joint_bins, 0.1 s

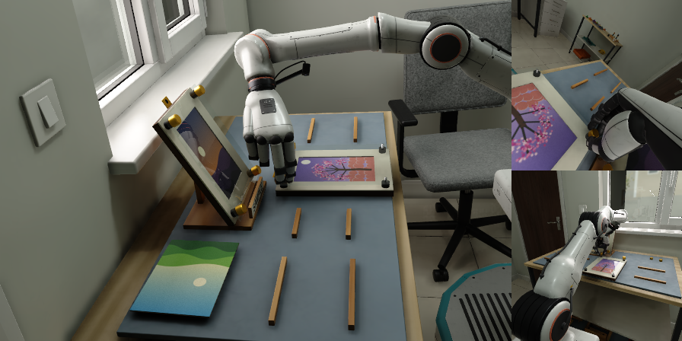R joints 5 51 44 -4 117 -144, 727 65 69, 0 -1 -100, -18 98 -2, 12, tips 22 48 177, 34 80 179, 9 83 177, -14 60 80, -31 59 73. Torso joints 327. Base. Camera 647 1109 632, 12 -88 -47, -99 -8 -10

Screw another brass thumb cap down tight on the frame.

129 115 150 144 98 155 0 128 128 128 128 128 128 128 128 128 128 128 128 128 128 128 128 128 128 128
